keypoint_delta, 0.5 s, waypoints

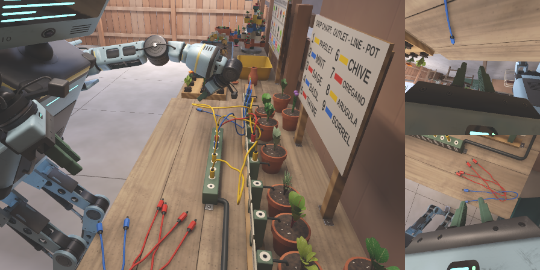R -244 304 409, 41 89 20, 46 -1 -89, 27. L 7 449 1109, -56 72 41, -57 2 -82, 27. Base. Camera 1370, 1 50 86, 100 -2 0

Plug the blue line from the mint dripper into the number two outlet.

R500500500 L500500500 B501527500
